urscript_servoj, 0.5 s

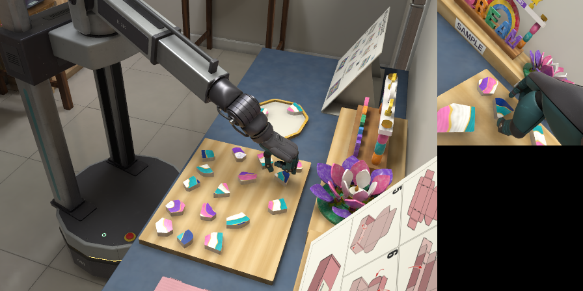R joints 12 77 193 29 -47 -48, 793 -76 857, 3 2 -100, 92 38 3, 27, tips 15 15 122, 15 80 123, 6 36 87, -9 31 78, -18 32 70. Torso joints 710. Base. Camera 1160 -957 1682, -44 65 -62, 83 56 0
servoj([0.2077, 1.3377, 0.193, 0.5050, -0.8222, -0.8457])
rq_move(180)
set_thumb([0.015, 0.015, 0.122])
set_index([0.015, 0.080, 0.123])
set_middle([0.006, 0.036, 0.087])
set_ring([-0.009, 0.031, 0.078])
set_little([-0.018, 0.032, 0.070])
set_torso([0.710])
set_base([0.000, 0.000, 0.0000])

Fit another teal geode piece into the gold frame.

servoj([0.2083, 1.3114, 0.196, 0.5174, -0.7991, -0.8640])
rq_move(179)
set_middle([0.006, 0.037, 0.086])
set_ring([-0.009, 0.031, 0.077])
set_little([-0.018, 0.032, 0.071])
set_base([0.000, 0.000, 0.0001])
